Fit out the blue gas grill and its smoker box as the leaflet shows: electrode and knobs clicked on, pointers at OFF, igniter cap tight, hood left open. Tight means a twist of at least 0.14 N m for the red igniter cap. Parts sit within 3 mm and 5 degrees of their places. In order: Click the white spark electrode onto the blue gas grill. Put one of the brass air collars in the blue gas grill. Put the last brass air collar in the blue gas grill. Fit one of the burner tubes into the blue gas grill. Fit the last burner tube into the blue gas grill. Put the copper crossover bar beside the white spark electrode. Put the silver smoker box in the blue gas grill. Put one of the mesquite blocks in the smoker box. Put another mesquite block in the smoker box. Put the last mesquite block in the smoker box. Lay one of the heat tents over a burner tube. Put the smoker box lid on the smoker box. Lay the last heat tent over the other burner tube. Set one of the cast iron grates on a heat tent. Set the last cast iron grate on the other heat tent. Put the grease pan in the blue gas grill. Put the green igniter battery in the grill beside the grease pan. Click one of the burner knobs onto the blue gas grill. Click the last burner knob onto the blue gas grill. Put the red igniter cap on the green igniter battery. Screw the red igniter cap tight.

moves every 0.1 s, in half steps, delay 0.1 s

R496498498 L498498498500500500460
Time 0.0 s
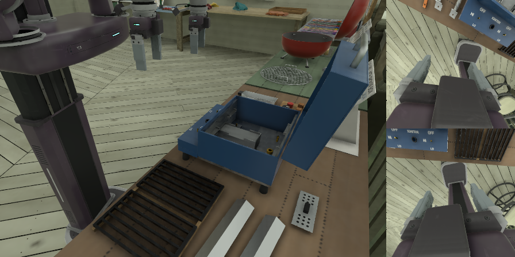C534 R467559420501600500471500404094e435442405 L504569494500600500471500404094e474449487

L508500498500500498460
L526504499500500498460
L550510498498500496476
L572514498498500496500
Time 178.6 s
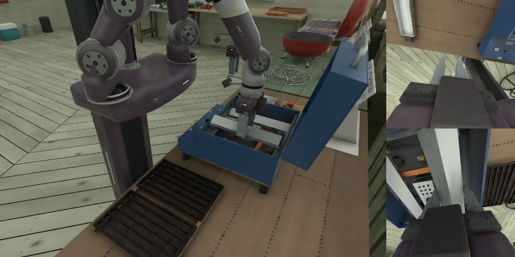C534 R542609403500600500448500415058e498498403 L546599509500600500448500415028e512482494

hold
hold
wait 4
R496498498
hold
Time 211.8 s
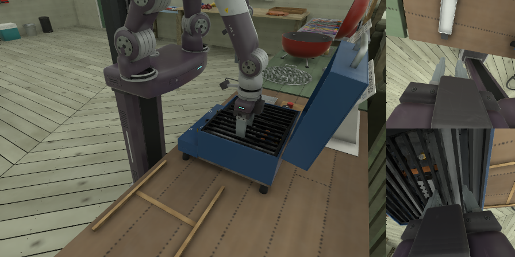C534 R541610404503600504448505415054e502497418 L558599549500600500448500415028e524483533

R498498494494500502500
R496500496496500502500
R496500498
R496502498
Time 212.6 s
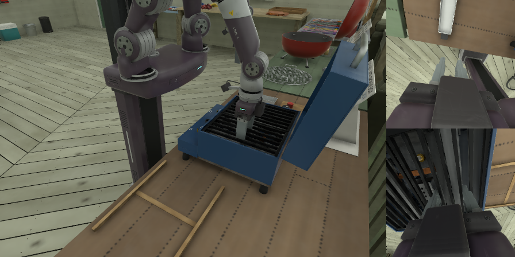C534 R542612403500600500447500415054e505498420 L558599549500600500448500415028e524483533

R496500500500500500510
R498500500500500500507
hold
hold
hold
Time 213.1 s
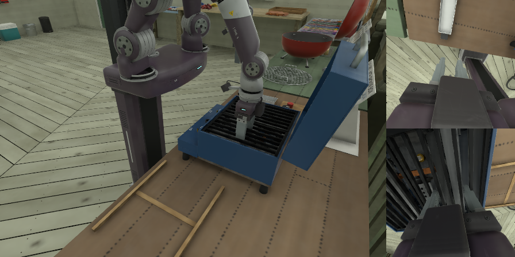C534 R542612403500600500447500415061e505499419 L558599549500600500448500415028e524483533

hold
R496490500 L508512500490500486522e505504516
R496482500 L516526505481500471500e505514530
R498474500 L518536511477500463500
R498470500e494492504 L522538513475500459500e475558529
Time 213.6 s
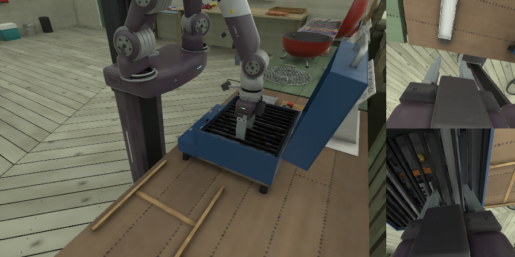C534 R541611403500600500447500415061e504497420 L560602549510599493448499415050e525484537

R474470493 L524548515473500455500
R437474484e484484499 L523566517472502453500e498594562
R409474477e476476493 L518578515477500459500e514598572
R401476475e472474491 L510586512489498474500e514596557
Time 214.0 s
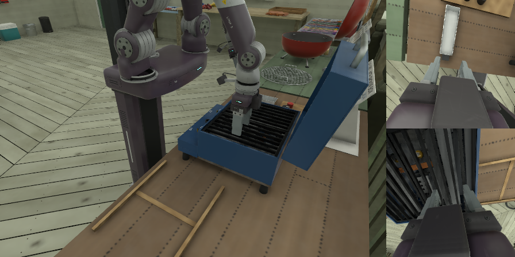C534 R535605401500600500447500415061e499492420 L566614552539588473446498416050e523500546

R397478473500500498500 L502578506496498486500e509582534
R395480472e452484498 L498560500e509558522
R393486472 L496540498e509538516
R395488470 L498526500e510522512
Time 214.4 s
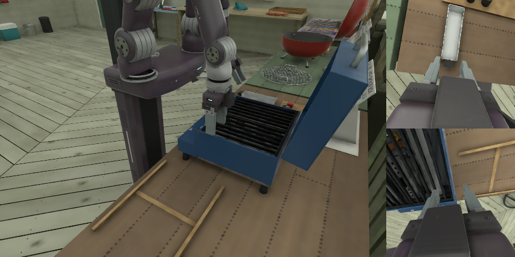C534 R514601396501600500448501415061e486484417 L567630554549581468447499415050e526518556

R395494472 L498518500
R397494473
R397496473
R397498473
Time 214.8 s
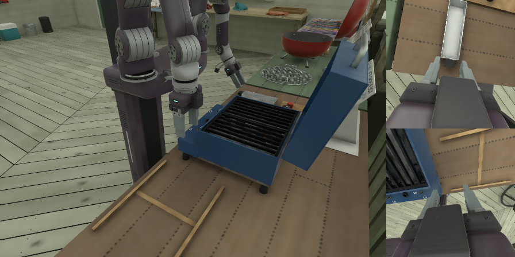C534 R492599390502600500448501415061e473480414 L567634554550581469447500415050e527521558

R397500471
R395500472
R401500475
R409500477
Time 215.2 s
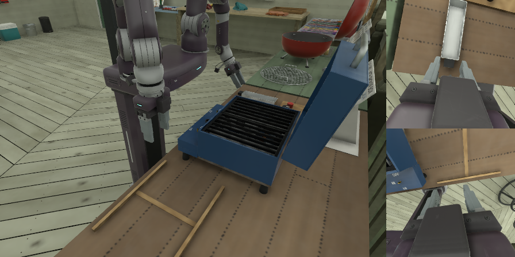C534 R470599384502600500448501415061e461479411 L567634554550581469447500415050e527521557

R427500482
R450500486
R472500491
R488500496
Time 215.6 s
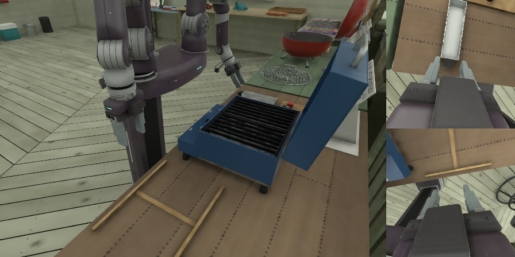C534 R455599380501600500448501415061e453479409 L567634554550581469447500415050e527521557

hold
hold
hold
hold
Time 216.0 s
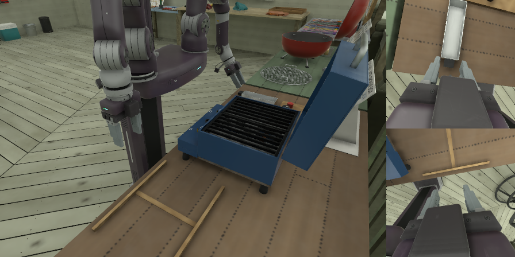C534 R453599379500600500448500415061e453479409 L567634554550581469447500415050e527521557

hold
R502500498
hold
hold
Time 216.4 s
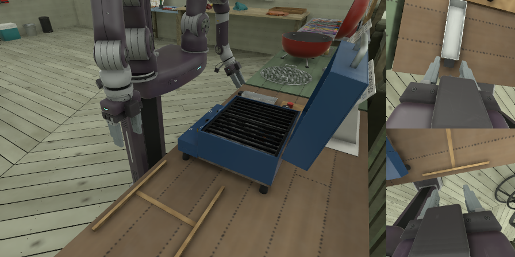C534 R453599379500600500448500415061e453479409 L567634554550581469447500415050e527521557

L500502500
L500516500
L500530500
L500538500500498500500
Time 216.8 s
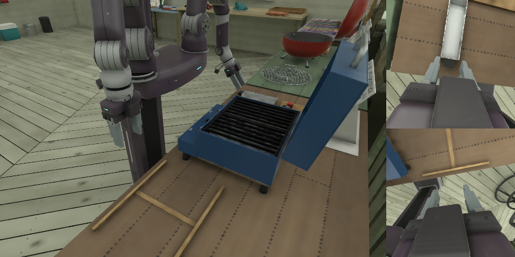C534 R453599379500600500448500415061e453479409 L567637554550581469447500415050e528522558

L500542500e511538516
Re500502500 L500536500e510534512
Re500500498 L500528500e502528502
L498514500
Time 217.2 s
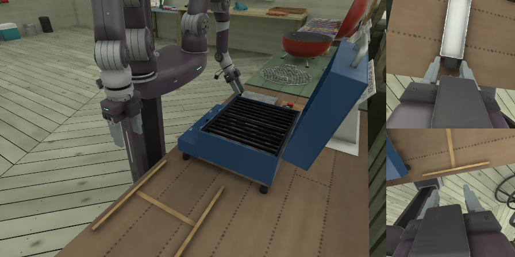C534 R453599379500600500448500415061e453479409 L567645554550581469448500415050e530530560

L498504498500500500500
hold
hold
L500498500500500500460
L500498500500500500460
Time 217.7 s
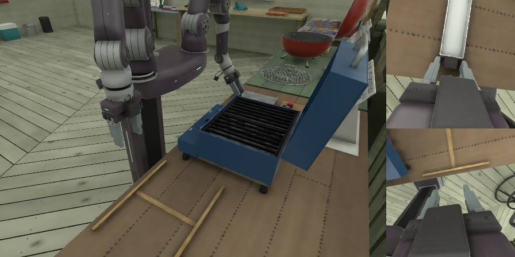C534 R453599379500600500448500415061e453479409 L567646554550581469448500415050e530532560

L500500500500500500460
L500500500500500500490
L498500500500500500490
L498500500500500500490
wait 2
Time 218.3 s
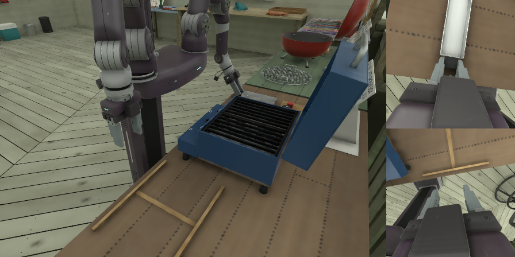C534 R453599379500600500448500415061e453479409 L567646554550581469448500415031e529532561

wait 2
L500484500
L502466496
Re502500500 L503450478e501452482
Re500500502 L503442458e501444468
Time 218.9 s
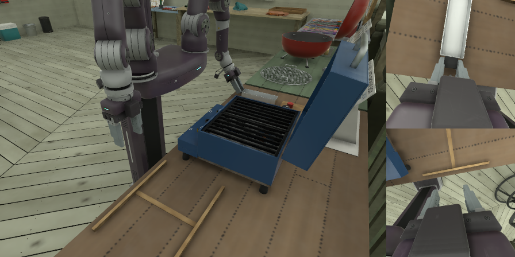C534 R453599379500600500448500415061e453479409 L567642553550581469448500415031e529529559

Re500500504 L506438440e500440452
Re500502504 L506438428e498442444
Re500500504 L504446430e496448446
Re500500504 L504454438e498458454
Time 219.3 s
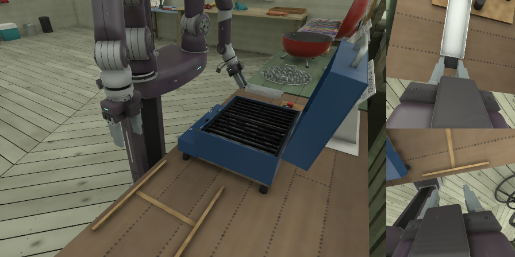C534 R453599379500600500448500415061e453479410 L569629540550581470448501415031e529516549

L504466454e499468468
Re500498498 L503478470e501480480
L502488486
L500496496
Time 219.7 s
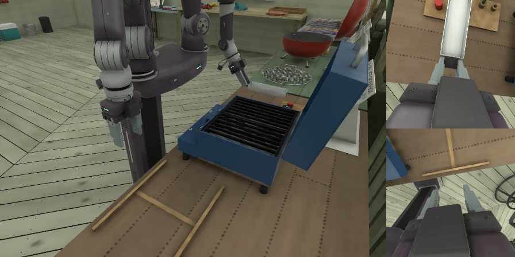C534 R453599379500600500448500415061e453479409 L569623531550581469448500415031e528509541

hold
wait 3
L500498498
hold
hold
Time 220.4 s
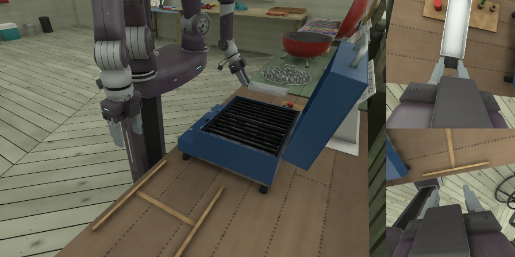C534 R453599379500600500448500415061e453479410 L569622531550581469447500415031e528508541

hold
B498500500
B490501500
B480503500
B470505500
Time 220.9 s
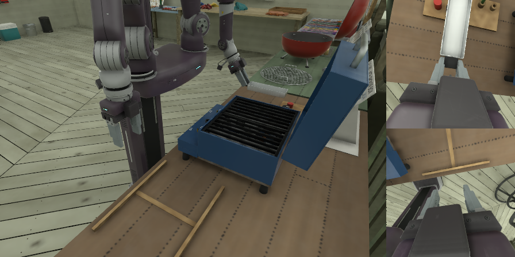C534 R452599380500600500448500415061e451479410 L568623532550581469447500415031e527508542

B460506501
L498498504 B451507501
B445508501
B439509500
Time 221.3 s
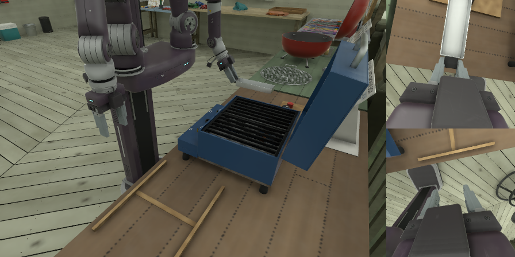C534 R437599393500600500448500415061e439479421 L553622544550581469448500415031e514508553

B436509500
B434510501
B433510501
B434509501
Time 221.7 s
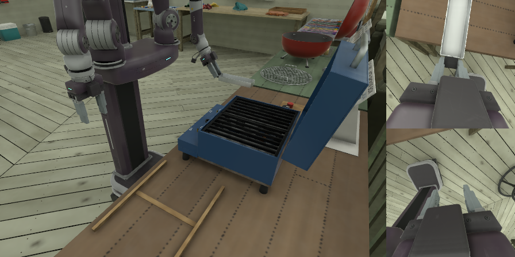C534 R413599413500600500448500415061e412479443 L528622565550581469448500415031e487508575

B438509501
B443508501
B449507500
B457506500
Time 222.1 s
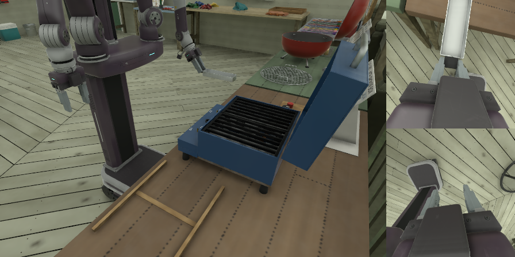C534 R395599428500600500448500415061e397479456 L510622580550581469448500415031e472508588

B466505500
B476504500
B487502500
hold
